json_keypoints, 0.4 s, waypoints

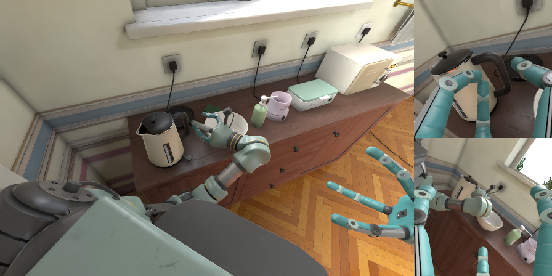R 361 -154 297, 17 98 -1, 98 -17 1, 142, tips 0 -82 147, 71 41 147, -71 41 147. L 471 274 190, 16 98 -9, 98 -14 16, 33, tips 0 54 147, 9 -5 147, -9 -5 147. Camera 94 34 622, 58 30 -75, 46 -89 0
{"right": {"points": [340.0, -272.3, 298.0, 281.1, -140.0, 296.3, 440.8, -168.3, 297.9], "thumb": [0.0, -81.8, 146.7], "index": [70.7, 40.8, 146.7], "middle": [-70.7, 40.8, 146.7]}, "left": {"points": [451.6, 156.0, 200.3, 496.7, 270.2, 193.8, 444.5, 277.9, 185.5], "thumb": [0.0, 54.0, 146.5], "index": [8.9, -4.7, 147.0], "middle": [-8.9, -4.7, 147.0]}}

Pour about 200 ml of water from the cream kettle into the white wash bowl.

{"right": {"points": [339.9, -272.3, 298.0, 281.0, -140.1, 296.3, 440.6, -168.3, 297.9], "index": [70.7, 40.8, 146.8]}, "left": {"points": [442.9, 201.6, 156.2, 507.7, 302.3, 128.5, 457.7, 321.0, 130.9], "thumb": [0.0, 54.0, 146.8], "index": [9.4, -5.0, 147.3], "middle": [-9.4, -5.0, 147.3]}}
